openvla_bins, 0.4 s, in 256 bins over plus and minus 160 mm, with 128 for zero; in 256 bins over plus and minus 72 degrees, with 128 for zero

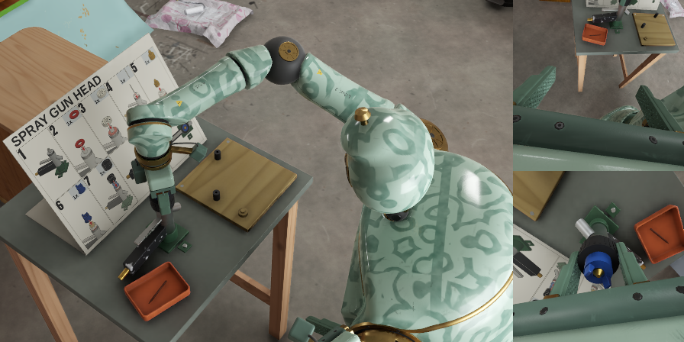R -192 56 1267, 0 66 75, 31 72 -63, 47. L 35 246 860, -48 -2 88, 79 -46 41, 110. Base. Camera 1125, 1 -66 -75

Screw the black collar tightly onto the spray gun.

128 128 128 128 127 127 143 128 128 128 128 128 128 255 128 128 128
